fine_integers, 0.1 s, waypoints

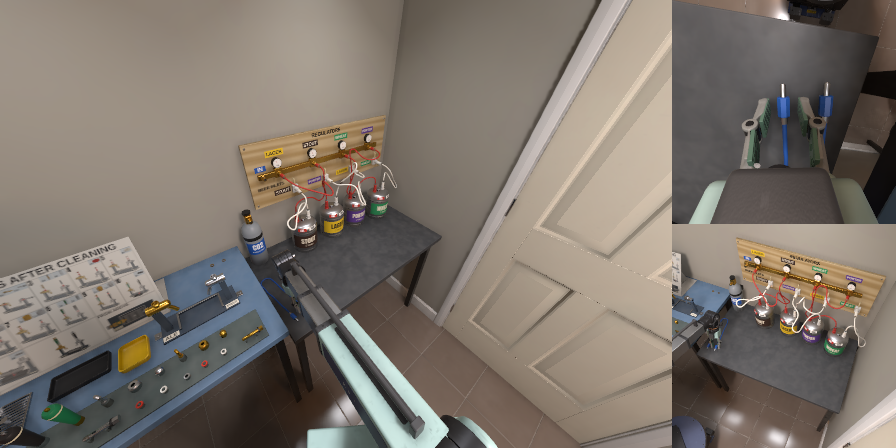R 573 271 19, -24 -24 -94, -71 71 0, 36. Head -4 38. Camera 41 165 865, 78 -5 -62, -6 -100 0
57341,27067,1893,10759,-26014,1860,3574,-634,6672

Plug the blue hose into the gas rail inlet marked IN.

57340,27079,1911,10765,-25907,1931,0,-664,6680
